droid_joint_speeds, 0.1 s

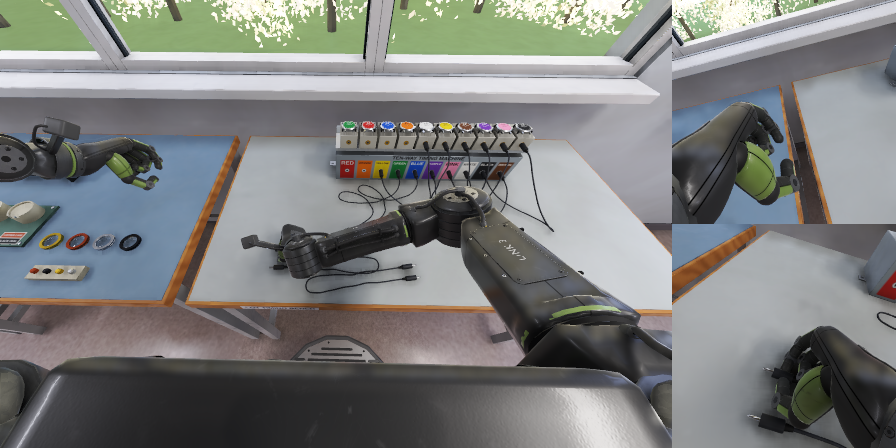R joints 68 2 -106 102 22 -72 126, 382 163 -3, -1 42 -91, 100 -2 -2, 0, tips 18 34 106, 20 56 108, 7 44 64, -10 41 57, -22 41 52. L joints 74 93 -75 107 93 -42 31, 468 416 192, 14 -40 -91, -98 -18 -8, 12, tips 17 -28 106, 17 -67 108, 6 -44 74, -10 -40 66, -21 -39 60. Torso joints 450. Base. Head 1 56. Camera 94 5 557, 56 1 -83, 2 -100 0

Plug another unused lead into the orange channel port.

[0.22, 0.02, 0.17, 0.21, 0.27, -0.21, -0.04, 1.00, -0.007, -0.034, 0.025, -0.010, 0.028, 0.020, 0.000, 0.000, 0.000, 0.000, 0.000, 0.000, 0.000, 0.000, 0.000, 0.00, 0.00, 0.00, 0.01, 0.00, 0.01, 0.00, 0.87, 0.000, 0.000, 0.000, 0.000, 0.000, 0.000, 0.000, 0.000, 0.000, 0.000, 0.000, 0.000, 0.000, 0.000, 0.000, 0.002, 0.000, 0.000, 0.00, 0.00, 0.00]
